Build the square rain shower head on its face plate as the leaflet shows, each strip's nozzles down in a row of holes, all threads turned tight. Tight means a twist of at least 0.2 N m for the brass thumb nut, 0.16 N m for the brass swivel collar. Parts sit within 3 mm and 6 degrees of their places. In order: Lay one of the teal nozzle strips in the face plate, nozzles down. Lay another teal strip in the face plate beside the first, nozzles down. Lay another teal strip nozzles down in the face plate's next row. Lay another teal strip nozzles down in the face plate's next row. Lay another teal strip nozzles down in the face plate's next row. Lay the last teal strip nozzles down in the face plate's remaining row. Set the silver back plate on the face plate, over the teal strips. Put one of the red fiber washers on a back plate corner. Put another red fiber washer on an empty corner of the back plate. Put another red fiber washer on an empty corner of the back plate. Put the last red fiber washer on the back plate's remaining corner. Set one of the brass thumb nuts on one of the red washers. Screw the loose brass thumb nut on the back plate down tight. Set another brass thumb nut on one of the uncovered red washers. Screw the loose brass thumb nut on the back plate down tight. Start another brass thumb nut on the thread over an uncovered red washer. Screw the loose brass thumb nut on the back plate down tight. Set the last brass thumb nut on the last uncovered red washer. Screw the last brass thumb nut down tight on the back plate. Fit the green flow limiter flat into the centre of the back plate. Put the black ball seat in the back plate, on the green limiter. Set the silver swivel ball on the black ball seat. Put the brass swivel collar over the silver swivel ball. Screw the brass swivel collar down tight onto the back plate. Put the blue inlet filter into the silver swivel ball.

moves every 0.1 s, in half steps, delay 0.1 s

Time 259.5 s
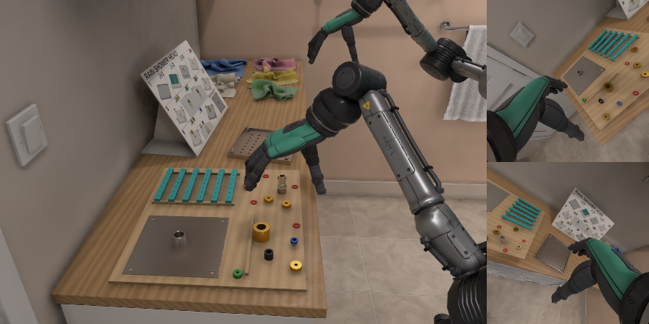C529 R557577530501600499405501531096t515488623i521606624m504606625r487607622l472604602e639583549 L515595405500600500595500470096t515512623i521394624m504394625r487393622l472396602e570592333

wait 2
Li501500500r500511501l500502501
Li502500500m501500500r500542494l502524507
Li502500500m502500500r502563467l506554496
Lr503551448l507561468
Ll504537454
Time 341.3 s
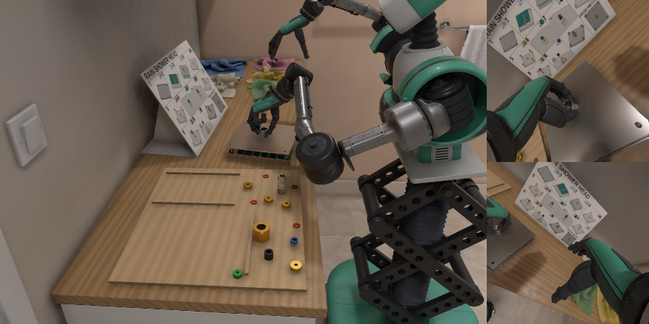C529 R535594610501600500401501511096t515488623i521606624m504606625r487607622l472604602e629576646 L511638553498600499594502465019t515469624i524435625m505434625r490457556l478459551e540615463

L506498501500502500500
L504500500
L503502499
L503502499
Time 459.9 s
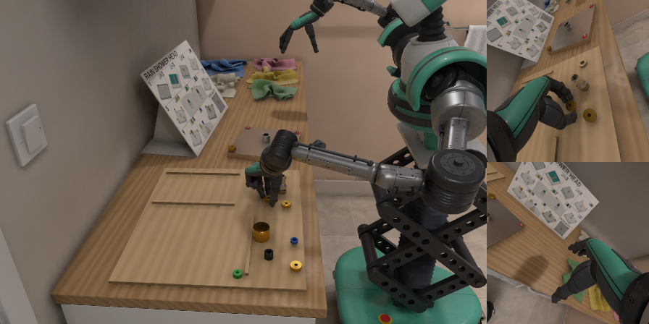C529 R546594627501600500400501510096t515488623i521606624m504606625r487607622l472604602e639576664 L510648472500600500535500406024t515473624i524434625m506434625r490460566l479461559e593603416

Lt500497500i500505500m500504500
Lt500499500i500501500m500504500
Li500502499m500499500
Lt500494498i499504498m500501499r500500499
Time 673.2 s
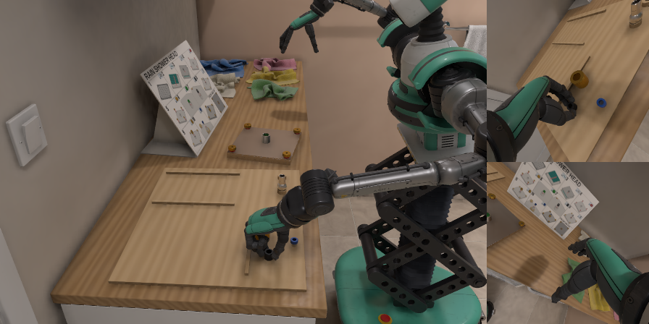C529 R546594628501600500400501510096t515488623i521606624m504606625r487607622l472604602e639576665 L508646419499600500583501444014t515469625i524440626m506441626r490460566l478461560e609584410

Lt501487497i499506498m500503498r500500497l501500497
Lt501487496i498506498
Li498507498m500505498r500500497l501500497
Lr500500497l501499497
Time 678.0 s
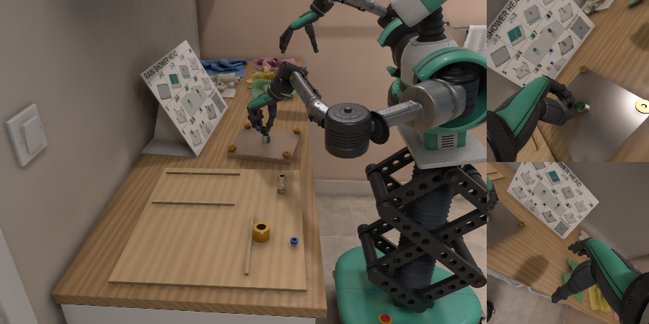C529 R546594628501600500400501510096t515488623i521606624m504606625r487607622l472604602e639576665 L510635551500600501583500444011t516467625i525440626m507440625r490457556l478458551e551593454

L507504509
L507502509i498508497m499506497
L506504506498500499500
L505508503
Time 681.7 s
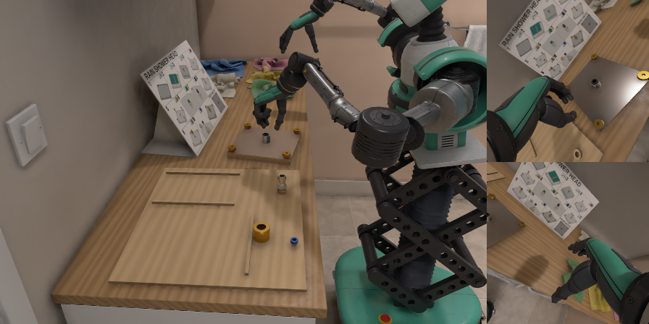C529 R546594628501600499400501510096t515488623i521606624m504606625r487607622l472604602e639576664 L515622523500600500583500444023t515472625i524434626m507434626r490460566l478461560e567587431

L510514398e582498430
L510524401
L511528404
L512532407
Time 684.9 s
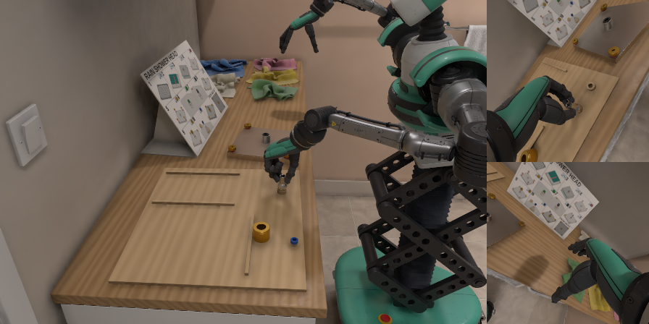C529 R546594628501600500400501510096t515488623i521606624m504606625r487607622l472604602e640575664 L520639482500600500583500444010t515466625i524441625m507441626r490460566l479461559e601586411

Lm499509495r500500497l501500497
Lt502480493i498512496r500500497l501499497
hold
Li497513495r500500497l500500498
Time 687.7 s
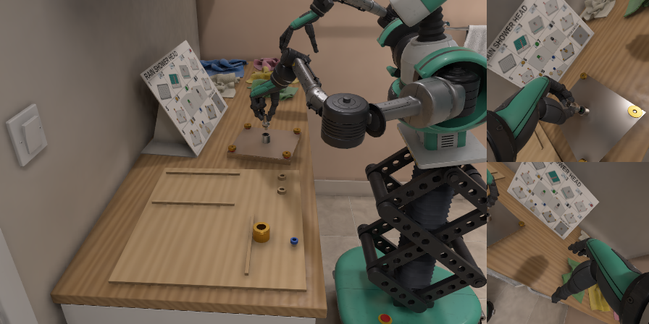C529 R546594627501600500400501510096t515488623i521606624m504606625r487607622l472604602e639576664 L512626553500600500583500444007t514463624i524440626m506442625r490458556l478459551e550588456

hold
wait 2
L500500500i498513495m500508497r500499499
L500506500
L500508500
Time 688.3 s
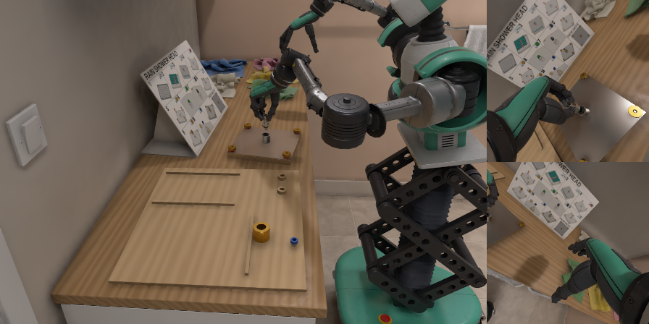C529 R546594628501600500400501510096t515488623i521606624m504606625r487607622l472604602e639576664 L512627553500600500583500444007t514463624i524441625m506442625r490457556l478459551e550589456

L498508499
L498508499
L500508500
L502506501
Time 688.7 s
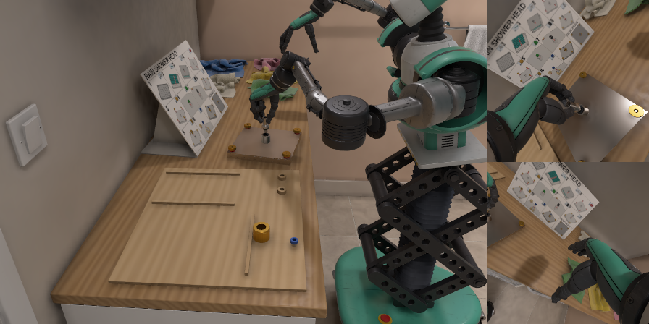C529 R546594628501600500400501510096t515488623i521606624m504606625r487607622l472604602e639576664 L511629553500600500583500444007t514463624i525441625m506442625r490457556l478459551e550590456

L502504501
L500504500
L500506500
L500506500
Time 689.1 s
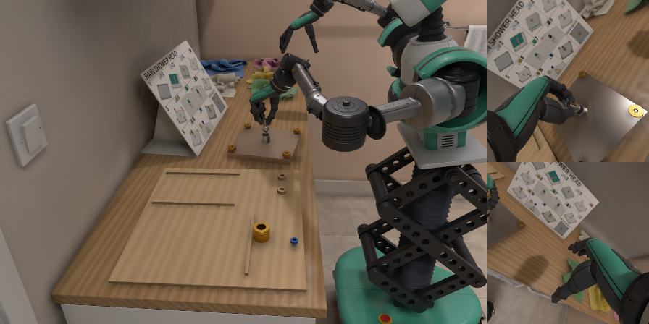C529 R546594628501600500400501510096t515488623i521606624m504606625r487607622l472604602e639576664 L511630553500600500583500444007t514463624i525441625m506442625r490457556l478459551e550590456

L500504500t504481493i497513495m500508496
L501504498
L501504498
L500504500
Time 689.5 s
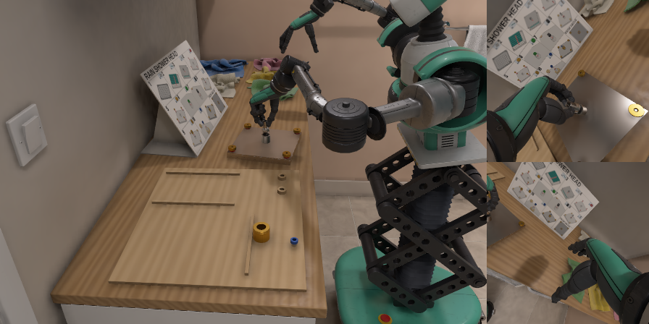C529 R546594628501600500400501510096t515488623i521606624m504606625r487607622l472604602e639576664 L511632553500600500583500444007t515463624i525441625m506442625r490457556l478459551e550591456

L500506500
hold
hold
hold
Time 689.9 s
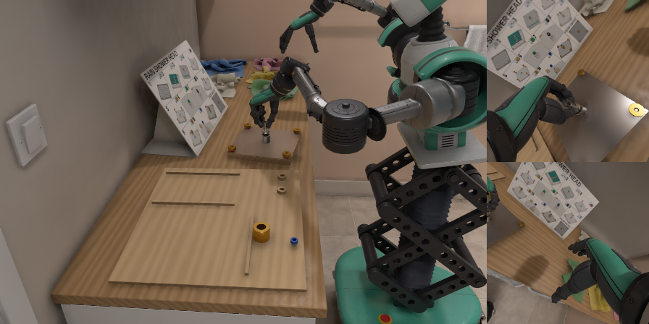C529 R546594628501600500400501510096t515488623i521606624m504606625r487607622l472604602e639576664 L511632553500600500583500444007t515463624i525441625m506442625r490457556l478459551e550591456

L502502501t503485495i497511496m500506498
Lt501495499i499504499m500502499
Lt500501500i500499500m500499500
Lt500501500i500498500m500498500
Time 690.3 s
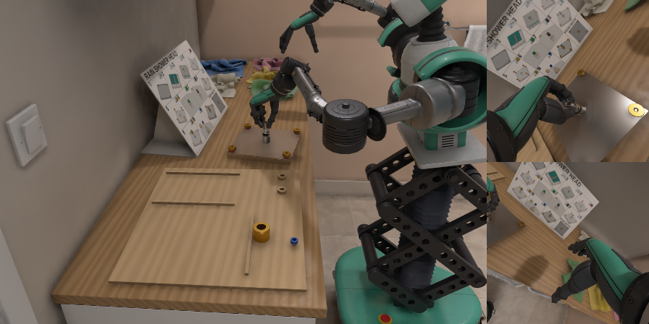C529 R546594627501600500400501510096t515488623i521606624m504606625r487607622l472604602e639576664 L512632553500600500583500444009t514465625i525440626m506442625r490457556l478459551e550591456

Lt500501499i500498500m500498500
Lt500501500i500498500m500497500
Lt500504500i500496500m500495500
Lm500496500
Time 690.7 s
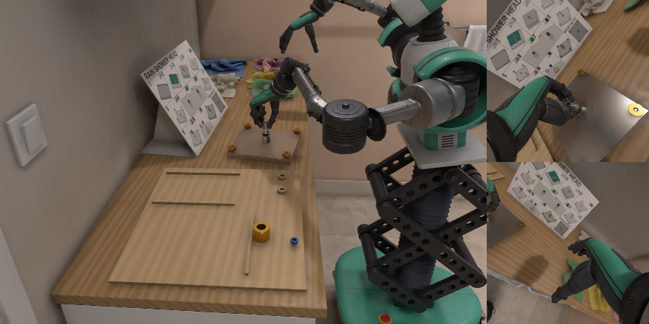C529 R546594628501600500400501510096t515488623i521606624m504606625r487607622l472604602e639576664 L512633553500600500583500444015t514467624i525437626m506438625r490457556l478459551e550592456

Lt500502500i500499500m500499500
Lt501501500r500502504l500500503
L501496498t501501500i499501500r500501504l500501503
L501486498r500502507l501502506
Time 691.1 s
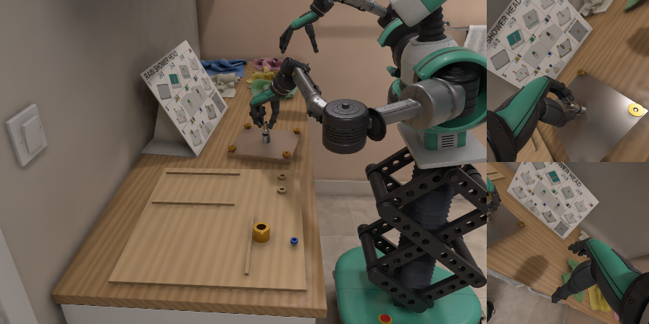C529 R546594628501600500400501510096t515488623i521606624m504606625r487607622l472604602e639576664 L512632553500600500583500444018t515469624i524436626m506437625r490458559l478459553e550591456

L500476500m500499500r500500504l500501504
L500474500r500500503l500500503
L500476500r500500502l500500502
L500484500r500500502
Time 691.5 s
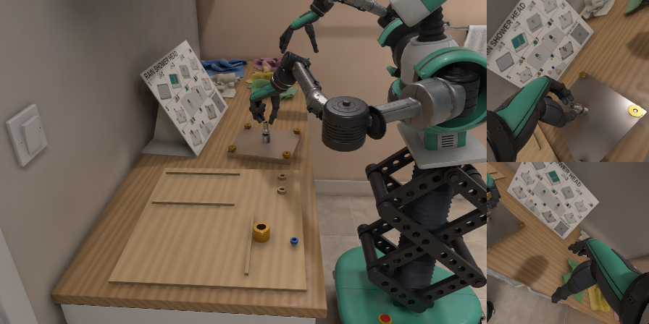C529 R546594628501600500400501510096t515488623i521606624m504606625r487607622l472604602e639576664 L512627553500600500583500444019t515470624i524436626m506436625r490459563l478460557e550590456

hold
Lr500500501l501500501
Lr500501501
L500498496t500503500i500497500m500498500l501500501
L498492476t500509500i500492500m500492500r500501501
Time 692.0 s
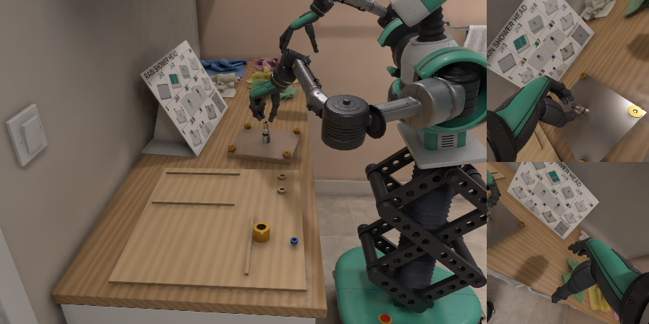C529 R546594628501600500400501510096t515488623i521606624m504606625r487607622l472604602e639576664 L512627553500600500583500444020t515471624i524435626m506435625r490459565l479461559e550589456

L496484453t500513500i500487500m500487500e516488461
L497476428
L495472411
L493472403
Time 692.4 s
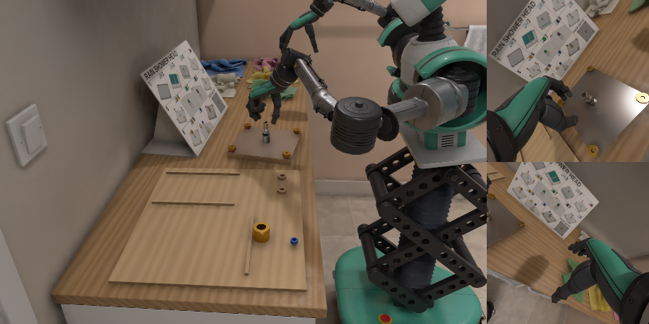C529 R546594628501600500400501510096t515488623i521606624m504606625r487607622l472604602e639576664 L511623541500600500583500444044t515482624i524423626m506423625r490460566l479461559e554588448

L494474401
L494478401
L493482400e559488437
L494488398
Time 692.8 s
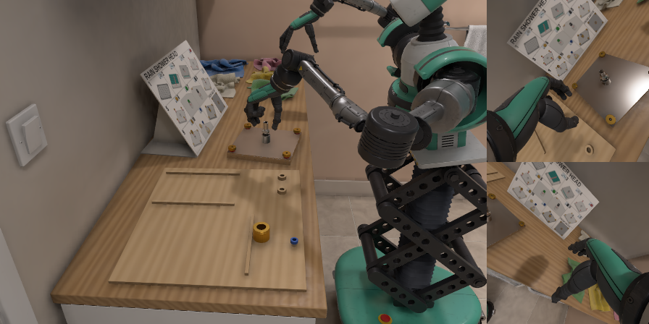C529 R546594628501600500400501510096t515488623i521606624m504606625r487607622l472604602e639576664 L509617516500600500583501444046t515484624i524423626m506422625r490460566l479461559e569586428

L494492398
L494496398
L492500397
L494508398
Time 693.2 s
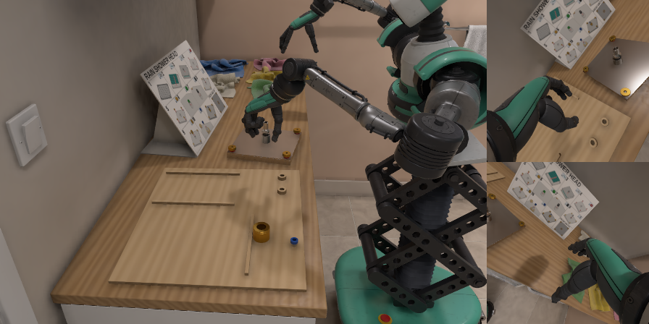C529 R546594627501600500400501510096t515488623i521606624m504606625r487607622l472604602e639576664 L508616494500600500583500444046t515484624i524423626m506422625r490460566l479461559e583585418

L493512400
L493518400
L492522402
L493528403
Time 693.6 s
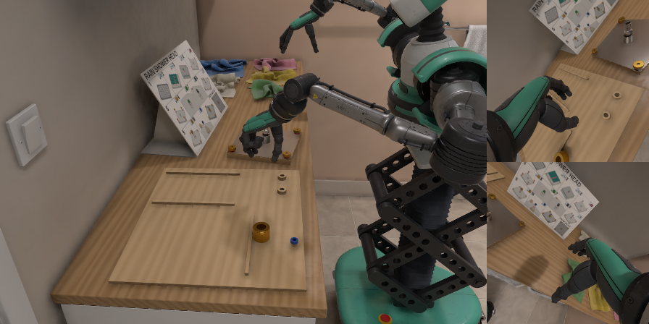C529 R546594627501600500400501510096t515488623i521606624m504606625r487607622l472604602e639576664 L507620472500600500583500444046t515484624i524423626m506422625r490460566l479461559e596585412

L495534404
L494540405
L492542409
L494546413
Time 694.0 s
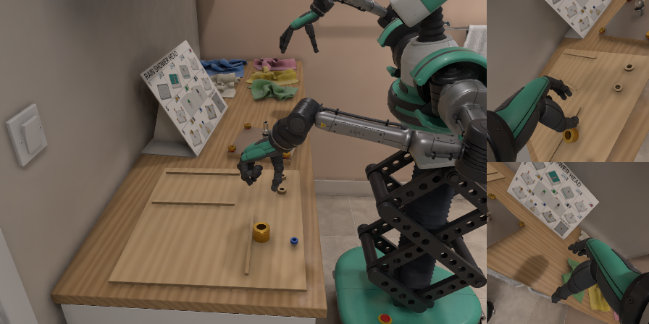C529 R546594627501600500400501510096t515488623i521606624m504606625r487607622l472604602e639576664 L506628451500600500583500444046t515484624i524423626m506422625r490460566l479461559e604584410

L495546420
L495536439
L498526457
L499514478
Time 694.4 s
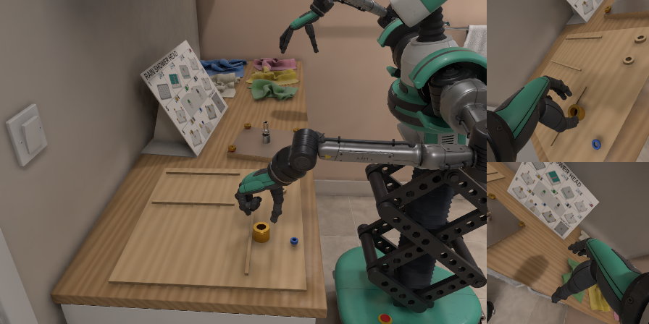C529 R546594627501600500400501510096t515488623i521606624m504606625r487607622l472604602e639576664 L505637437500600500583500444046t515484624i524423626m506422625r490460566l479461559e606584410

hold
hold
hold
hold
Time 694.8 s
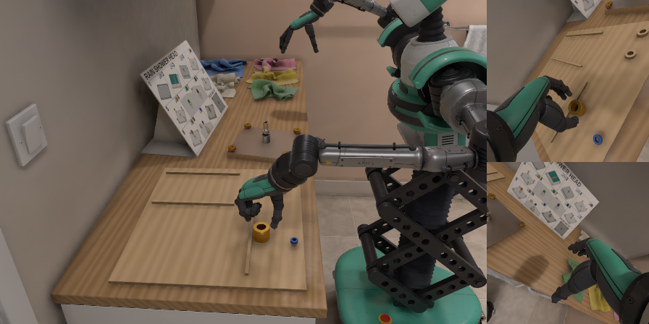C529 R546594627501600500400501510096t515488623i521606624m504606625r487607622l472604602e639576665 L505637436500600500583500444046t515484624i524423626m506422625r490460566l479461559e606584410

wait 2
L500510500
L500520500
L500522500
L500518500
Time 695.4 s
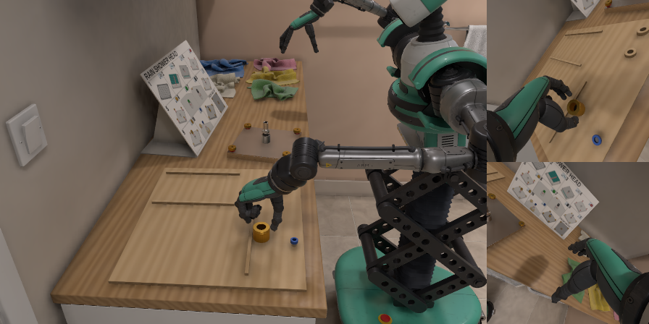C529 R546594627501600500400501510096t515488623i521606624m504606625r487607622l472604602e639576665 L505640436500600500583500444046t515484624i524423626m506422625r490460566l479461559e606585410

L500516500
L500514500
L500508500
hold
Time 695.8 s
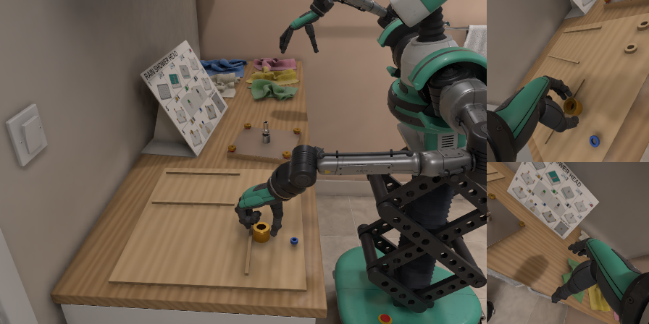C529 R546594627501600500400501510096t515488623i521606624m504606625r487607622l472604602e639576665 L505644436500600500583500444046t515484624i524423626m506422625r490460566l479461559e605585410

hold
Lt500494500i500505500m500505500
hold
Li500506500
Lt500496500i500506500m500505500
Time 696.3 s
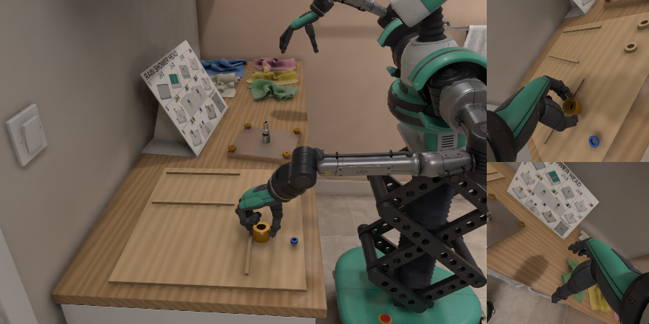C529 R546594627501600500400501510096t515488623i521606624m504606625r487607622l472604602e639576665 L505644436500600500583500444037t515479624i524427626m506427625r490460566l479461559e605585410

Lt500496500i500506500
L501500498t500501500i500501500m500505500
Lt500496499i499503499m500501500
Lt501488497i499506498m500503498r500499498l500500498
Lt501482496i499509498m500505498r500500497
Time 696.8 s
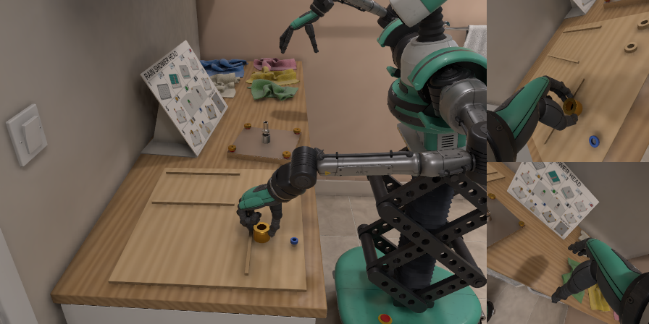C529 R546594628501600500400501510096t515488623i521606624m504606625r487607622l472604602e639576665 L505644436500600500583500444033t515478624i524430626m506430625r490460566l479461559e605585410

Lm500506498l501500497
Li499509498m500507498r500500497
Lt502484496i499510498r500500497l501499498
Ll500500498
